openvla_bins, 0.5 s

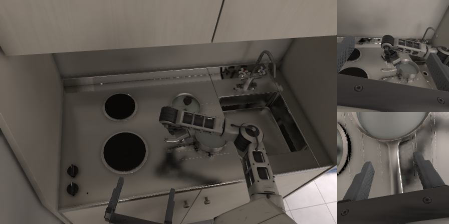R 80 90 1101, 38 36 85, 31 82 -49, 61. L -51 178 595, 18 -75 64, 98 20 -3, 110. Camera 1039, 9 -56 -82

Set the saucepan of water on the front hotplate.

129 129 133 122 140 141 141 128 128 128 128 128 128 255
